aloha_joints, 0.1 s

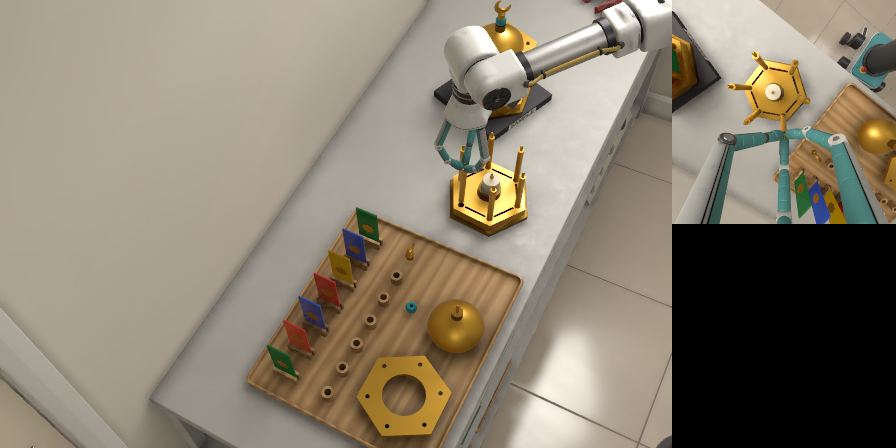R joints 87 68 -98 109 85 -81 -49, 522 -401 1021, 0 -1 -100, 0 100 -1, 1, tips 0 -7 198, 7 4 199, -5 3 199. Torso joints 503. Base. Camera 268 535 2274, 28 -48 -83, -91 -40 -8
[1.513, 1.193, -1.707, 1.901, 1.478, -1.406, -0.850, 0.01, 0.000, -0.007, 0.198, 0.007, 0.004, 0.199, -0.005, 0.003, 0.199, 0.503, 0.000, 0.000, 0.000]

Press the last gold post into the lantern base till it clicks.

[1.500, 1.190, -1.711, 1.898, 1.469, -1.393, -0.848, 0.00, 0.000, 0.002, 0.195, -0.007, -0.004, 0.193, 0.008, -0.002, 0.194, 0.503, 0.000, 0.000, 0.000]
